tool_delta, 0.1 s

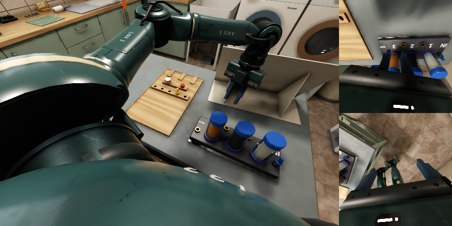R 444 226 -140, 2 100 0, 31 -1 -95, 110. L 228 360 382, -14 98 -14, 71 0 -71, 27. Base. Head 50 49. Camera 521, 0 76 65, 100 0 0

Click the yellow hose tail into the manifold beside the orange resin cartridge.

R500500500 L506444511497499483503 E499500
